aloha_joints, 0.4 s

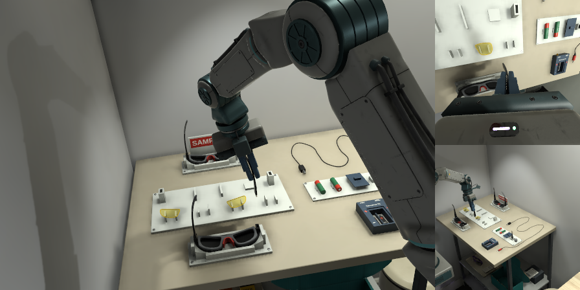R joints -35 31 -11 92 -8 64 31, 543 189 139, 1 -24 -97, -4 -97 24, 5. Torso joints 511. Camera -210 304 621, 88 -5 -46, -11 -99 -11
[-0.609, 0.534, -0.198, 1.607, -0.140, 1.113, 0.541, 0.04, 0.511]

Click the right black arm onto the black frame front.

[-0.694, 0.396, -0.180, 1.853, -0.139, 1.005, 0.654, 0.00, 0.511]
